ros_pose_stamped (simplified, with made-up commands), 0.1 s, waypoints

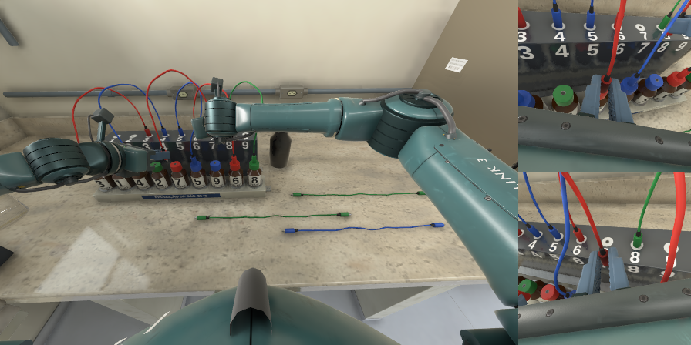R 592 117 218, 81 29 -51, 35 -93 2, 12. L 519 256 181, 80 -31 -51, -36 -93 0, 12. Base. Camera 113 -3 463, 75 -2 -66, -3 -100 0
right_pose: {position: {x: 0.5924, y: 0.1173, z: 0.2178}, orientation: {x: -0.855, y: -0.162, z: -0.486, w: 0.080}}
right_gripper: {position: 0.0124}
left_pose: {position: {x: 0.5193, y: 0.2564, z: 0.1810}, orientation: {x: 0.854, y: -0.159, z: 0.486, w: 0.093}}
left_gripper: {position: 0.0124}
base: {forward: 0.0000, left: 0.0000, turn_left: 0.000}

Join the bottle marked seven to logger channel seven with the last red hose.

right_pose: {position: {x: 0.6401, y: 0.1315, z: 0.2151}, orientation: {x: -0.855, y: -0.165, z: -0.487, w: 0.076}}
right_gripper: {position: 0.0000}
left_pose: {position: {x: 0.5347, y: 0.2508, z: 0.1734}, orientation: {x: 0.852, y: -0.151, z: 0.492, w: 0.094}}
left_gripper: {position: 0.0003}
base: {forward: 0.0001, left: -0.0005, turn_left: 0.000}
